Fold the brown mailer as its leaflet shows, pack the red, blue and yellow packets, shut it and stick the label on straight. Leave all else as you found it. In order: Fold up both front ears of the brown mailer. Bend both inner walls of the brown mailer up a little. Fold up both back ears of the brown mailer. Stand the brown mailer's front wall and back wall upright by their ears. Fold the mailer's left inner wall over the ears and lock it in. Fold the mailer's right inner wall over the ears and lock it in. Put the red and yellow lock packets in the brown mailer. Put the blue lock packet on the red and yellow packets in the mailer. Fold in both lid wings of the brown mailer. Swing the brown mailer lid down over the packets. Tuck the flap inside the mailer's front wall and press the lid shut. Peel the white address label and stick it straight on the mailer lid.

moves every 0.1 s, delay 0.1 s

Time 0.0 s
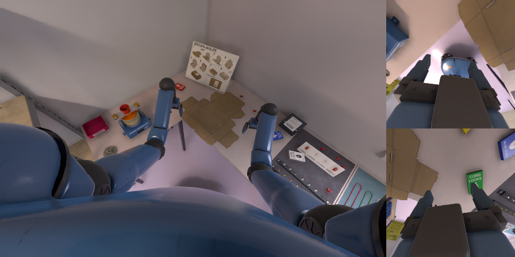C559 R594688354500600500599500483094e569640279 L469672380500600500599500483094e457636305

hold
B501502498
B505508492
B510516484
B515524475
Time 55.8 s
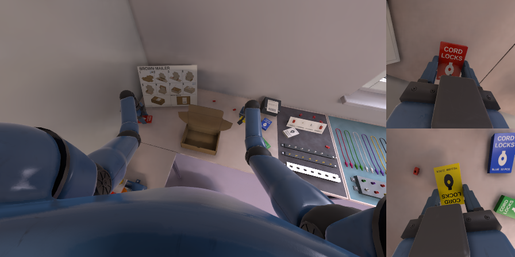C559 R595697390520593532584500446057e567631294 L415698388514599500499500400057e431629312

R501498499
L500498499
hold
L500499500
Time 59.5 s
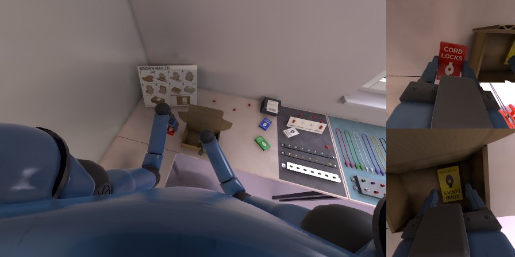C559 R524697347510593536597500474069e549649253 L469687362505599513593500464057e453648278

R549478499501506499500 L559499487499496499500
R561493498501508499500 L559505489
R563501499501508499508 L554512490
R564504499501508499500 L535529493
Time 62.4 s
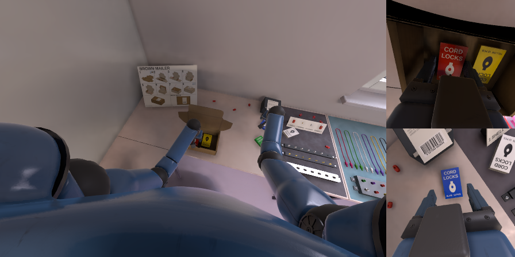C559 R631694381532588535573500432077e579632289 L504709354504599513597500474069e461648277

R502527501 L496453501
R501524501500500500500 L491447502501502499500
R500519499 L484456504503511494500
R499511499500500500483 L477471506506521489461
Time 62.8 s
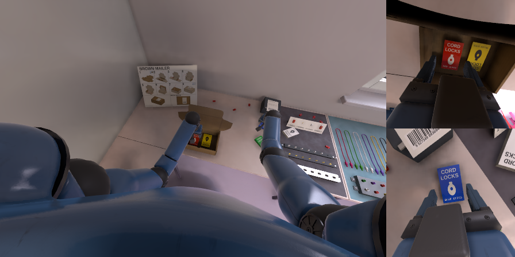C559 R632706382532588534573500432073e581628293 L502691354505599514596499473069e461648277

R499505499 L471483508508526486500
L467488508508528485500
L465491509508528484500
L464492509509528484500
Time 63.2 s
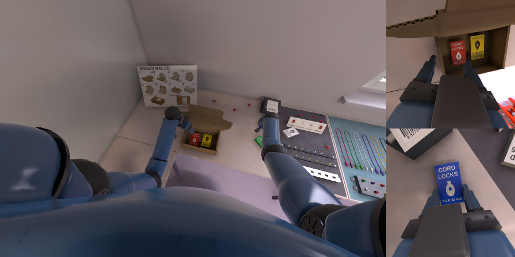C559 R632709382532588534573500432057e582626295 L490681358530594518579486440065e453649273

L466491510509529485500
R500498500 L469490512509529485500
R500489500 L476489516509529485500
R500478501 L484487521510529485500
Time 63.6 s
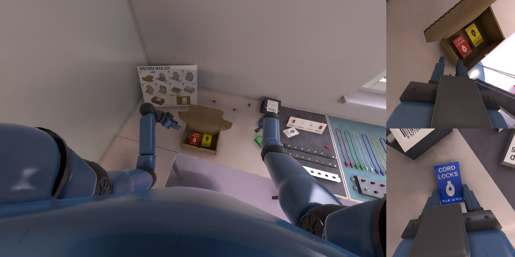C559 R632708382532588534573500432057e582626294 L475677362558581510541481411030e447648279

R500473500 L492485527513529485500
R500474499 L499485531514528485500
R500484500 L502486529509525488500
L502487524503521491500
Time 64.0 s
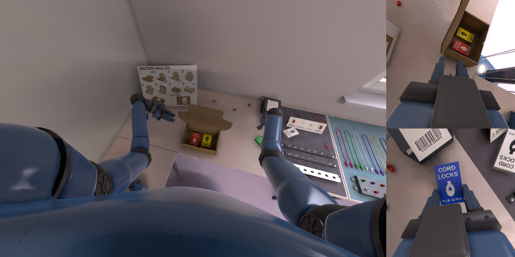C559 R632698382532588534573500432057e580630290 L471671373576565493496494400030e441640299

L502491516500514494500
L501496506499506497500
hold
hold
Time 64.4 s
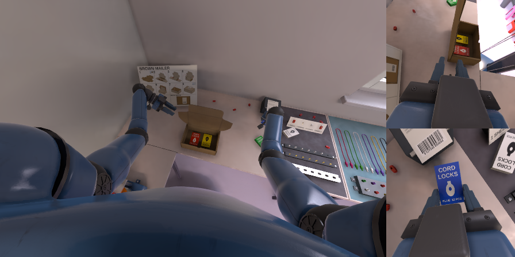C559 R632697381532588534573500432057e580630290 L471667380579557477473497404030e439628315

L500500499
hold
hold
L500501501
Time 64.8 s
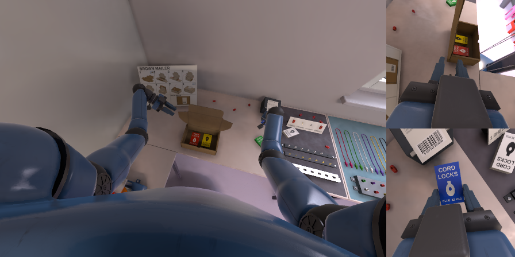C559 R632697382532588534573500432057e580630291 L472667381579557477474497404030e439628316

R500499499 L500501500
hold
hold
hold
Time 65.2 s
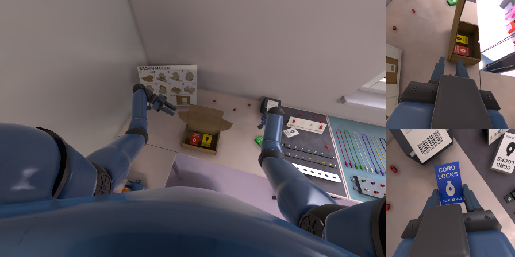C559 R632697382532588534573500432057e580630290 L472668381579557477474497404030e439628316

R487498492500497500500
R473496484500495500500
R460495475500493500500
R452492471500491500500
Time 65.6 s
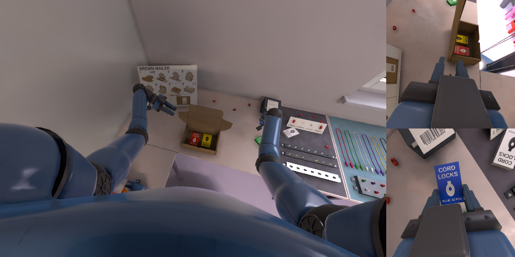C559 R626696378531588535575500434057e576635284 L471668381579557477474497404030e439628315

R447493468500491500500
R447493468500491500500
R447494468500490500500
R447494468500490500500
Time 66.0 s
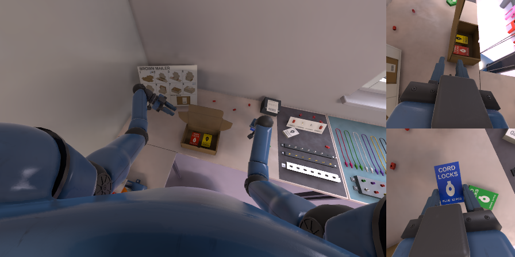C559 R605693365526588539583500445057e565646266 L472668381579557477474497404030e439628316

R446493468500490500500
R446493467500490500500
R446493467499490501500
R447493468499490501500
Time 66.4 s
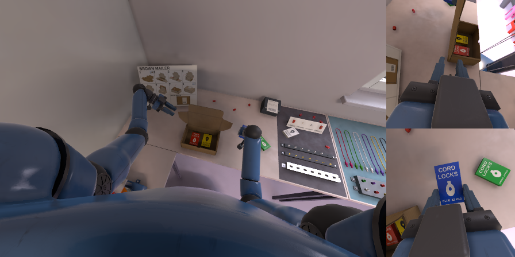C559 R581690351520588543591500458057e557650248 L472668381579557477474497404030e439628316

R446493469500490500500
R445494472500491500500
R442496485500494501500
R440498500500496501500
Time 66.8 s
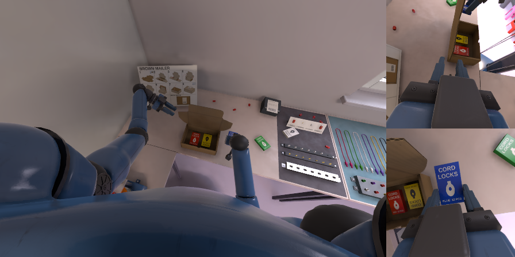C559 R558687338514588545596499471057e556651233 L472668381579557477474497404030e439628316

R440499511
R440499518
R440501519
R443505518
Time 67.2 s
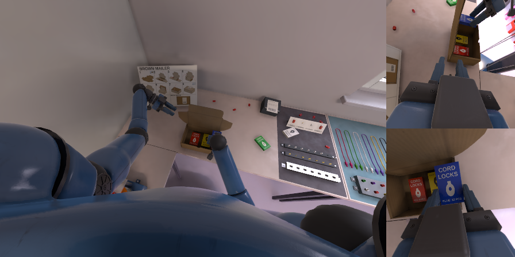C559 R532686341512588546597500474057e554651242 L472668381579557477474497404030e439628316

R458520513
R475535507
R489537502
R498530501
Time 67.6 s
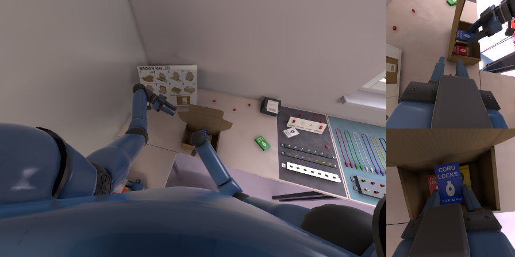C559 R514695347513588546597500474057e547649252 L472668381579557477474497404030e439628316

R501522500
R501514499500500500512
R500506499
hold
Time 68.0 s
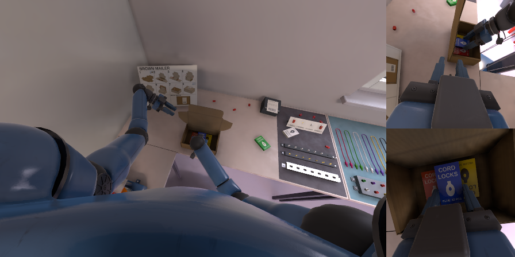C559 R513705347512588546597500474057e547649252 L471668381579557477474497404030e439628316

hold
hold
hold
R500498500
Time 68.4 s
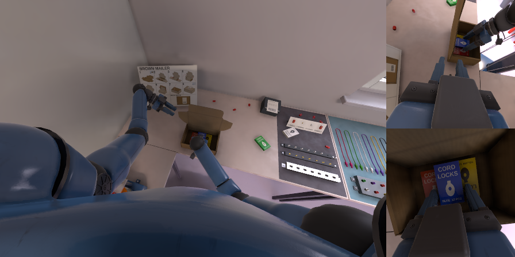C559 R513705347512588546597500474069e547649252 L472668381579557477474497404030e439628316

R500486500
R501470500500499500500
R508458499500497500500
R518453497499493500500
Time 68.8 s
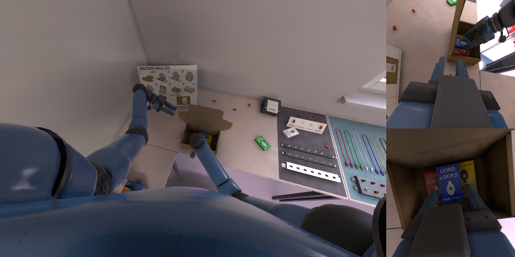C559 R513699347512588546597500475069e547649252 L472668381579557477474497404030e439628315

R535463494498484501500
R549478491497475502461
R557488489497472502500
R559491488498471501500
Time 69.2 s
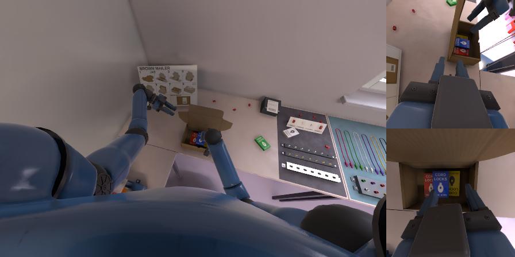C559 R527683345500589545600501498069e553651246 L472668381579557477474497404030e439628316

R559491490498471501500
R556490494498471502500
R543490502503471505500
R529490510507471508500
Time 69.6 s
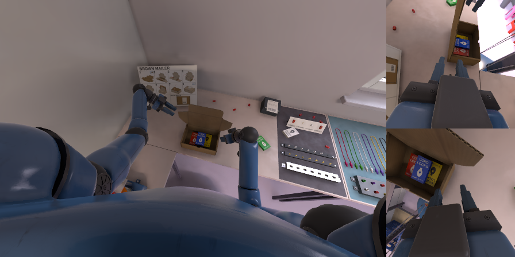C559 R552679341478590537591505541039e556651244 L472668381579557477474497404030e439628316

R518490515510473511500
R511489518512474513500
R508488519512473514500
R507487520512473514500
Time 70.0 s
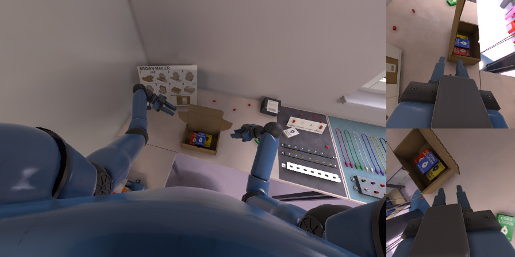C559 R561674346449579534565510575030e562649255 L471668381579557477474497404030e439628316

R507487521512474514500
R506488519512477513500
R504492511507486508500
hold
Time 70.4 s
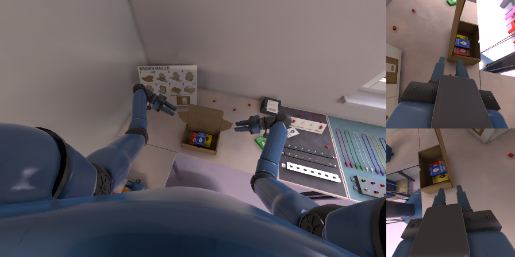C559 R564669355423559522529504595030e573642272 L472668381579557477474497404030e439628315

hold
hold
hold
hold
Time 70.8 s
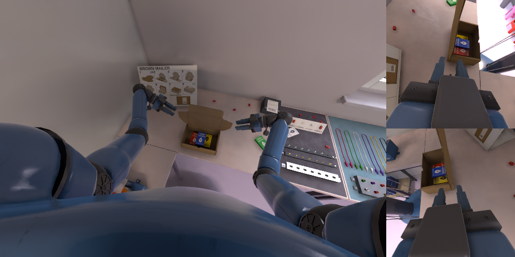C559 R565668356420557519525503597030e574641274 L472668381579557477474497404030e439628316

R489505502502500500500 L511505497501500500500
R478509504503500500500 L521509492502499500500
R474510504502500499500 L525510489503499500500
R476509503502500499470 L523509490503500500470
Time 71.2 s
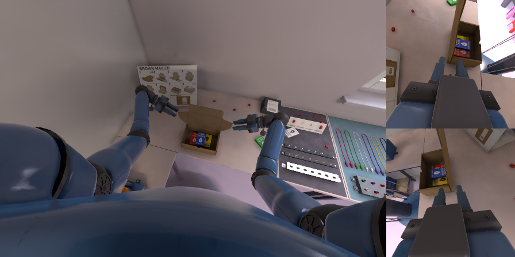C559 R560670357420557521525501597030e572642272 L476670379579557478474499403030e441631312

R485505501 L514506495
L505502498
R500500501
hold
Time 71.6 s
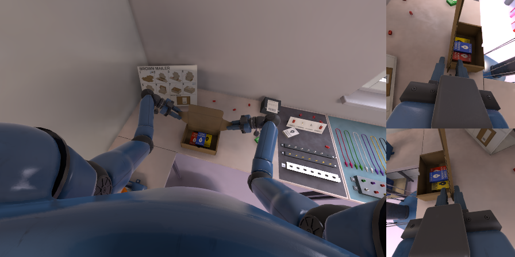C559 R553673358421557522525499597012e569644271 L483672377579558480474501403023e444634309

hold
R500500499500502500500 L500500500500498500500
R498500496500510500500 L499500497500490499500
R497501493501519500500 L499500493500480499500
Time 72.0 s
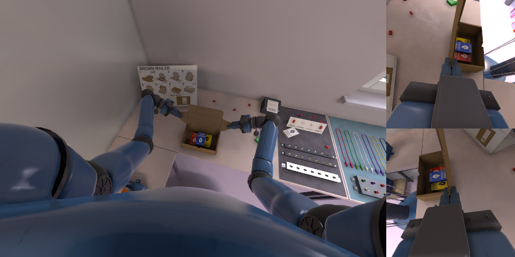C559 R553673358421557522527499596006e569644271 L483672376579558481475501403006e444634308

R494501490501528500500 L499501488500471500500
R492501488500535501500 L501501486500465500500
R489501489500538501500 L504501485500462499500
R488501491500538500500 L506501486500463499500
